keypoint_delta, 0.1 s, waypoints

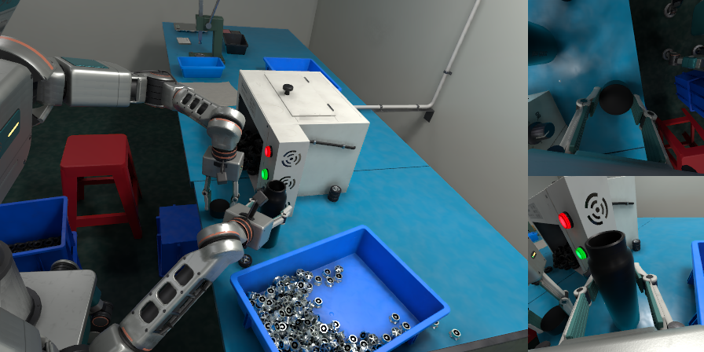R 105 618 700, 47 29 83, 87 -1 -49, 61. L -37 703 776, 0 100 0, -99 0 17, 58. Camera 1491, 8 60 80, 99 -13 0

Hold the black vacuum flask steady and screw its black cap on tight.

R502500499506500496489501506 L508441493509501490492501510
